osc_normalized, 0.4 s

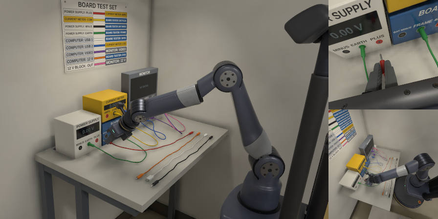R 647 216 65, 68 0 -74, 1 -100 0, 9. Base. Camera -85 1008 569, 49 -81 -32, -85 -53 6

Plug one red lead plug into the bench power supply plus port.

[0.159, 0.000, -0.068, -0.003, 0.004, -0.008, 1.00, 0.000, 0.000, 0.000]
